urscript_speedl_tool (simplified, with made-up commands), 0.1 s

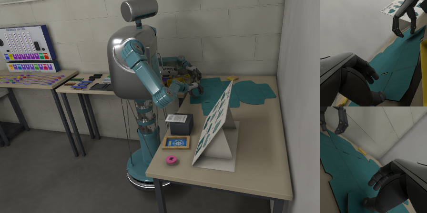R 171 777 1553, 38 90 21, 79 -44 44, 28, tips 15 26 124, 21 69 126, 4 70 125. L 199 776 1824, 31 87 -39, -53 50 68, 30, tips 15 -24 124, 21 -69 125, 4 -70 125. Base. Camera 811, -6 47 88, 99 12 0

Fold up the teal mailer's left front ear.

right: speedl(in_tool([0.000, 0.000, 0.000, 0.00, 0.00, 0.00]), a=5)
right: rq_move(144)
right: set_thumb([0.000, 0.000, 0.000])
right: set_index([0.000, 0.000, 0.000])
right: set_middle([0.000, 0.000, 0.000])
left: speedl(in_tool([-0.001, -0.006, 0.008, 0.00, 0.00, 0.00]), a=5)
left: rq_move(176)
left: set_thumb([0.000, 0.000, 0.000])
left: set_index([0.000, 0.000, 0.000])
left: set_middle([0.000, 0.000, 0.000])
set_base([0.000, 0.000, 0.00])
